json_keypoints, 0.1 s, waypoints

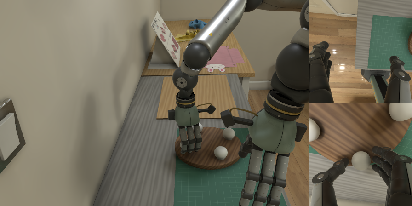R 614 -8 49, 1 0 -100, -32 95 0, 50, tips 0 -34 145, 23 33 146, 0 33 147, -23 33 147. L 485 345 221, 26 -1 -97, 0 -100 1, 126, tips 0 76 145, 23 -74 147, 0 -74 147, -23 -74 147. Base. Camera 599 802 617, 12 -88 -45, -99 -10 -7
{"right": {"points": [613.2, -8.6, 169.0, 625.0, -41.1, 48.9, 602.7, 24.9, 49.1], "thumb": [0.0, -34.1, 144.8], "index": [23.0, 32.6, 146.3], "middle": [0.0, 33.3, 146.9], "ring": [-23.0, 33.0, 146.6]}, "left": {"points": [453.7, 346.6, 337.0, 484.6, 272.3, 221.9, 485.2, 418.3, 220.4], "thumb": [0.0, 75.7, 144.9], "index": [23.0, -74.0, 146.6], "middle": [0.0, -74.0, 146.6], "ring": [-23.0, -74.0, 146.6]}, "base": [0.0, 0.0, 0.000]}

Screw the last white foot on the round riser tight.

{"right": {"points": [613.8, -7.6, 169.1, 640.8, -30.4, 49.2, 589.2, 16.6, 49.0], "thumb": [0.0, -33.6, 144.8], "index": [23.0, 32.9, 146.3], "middle": [0.0, 32.8, 146.9], "ring": [-23.0, 33.5, 146.8]}, "left": {"points": [454.4, 346.9, 337.2, 484.6, 272.7, 221.8, 485.1, 418.8, 220.5]}, "base": [-0.6, -0.4, 0.000]}
